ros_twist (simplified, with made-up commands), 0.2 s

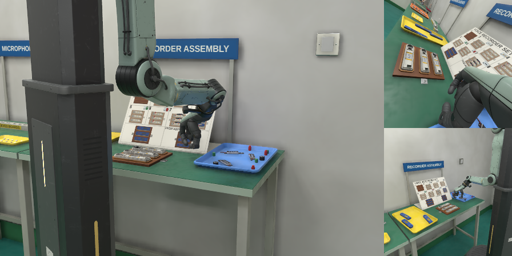R 427 200 54, 2 6 -100, 23 97 6, 13, tips 23 33 129, 24 79 131, 8 53 90, -13 48 79. Base. Camera -462 -854 399, 64 75 -19, 76 -65 1

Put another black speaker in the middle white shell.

twist: {linear: {x: 0.084, y: -0.227, z: -0.003}, angular: {x: 0.03, y: 0.01, z: 0.85}}
gripper: {position: 0.013}
thumb: {thumb_x: 0.000, thumb_y: 0.000, thumb_z: 0.000}
index: {index_x: 0.000, index_y: 0.000, index_z: 0.000}
middle: {middle_x: 0.000, middle_y: 0.000, middle_z: 0.000}
ring: {ring_x: 0.000, ring_y: 0.000, ring_z: 0.000}
cmd_vel: {linear: {x: 0.000, y: 0.000}, angular: {z: 0.00}}
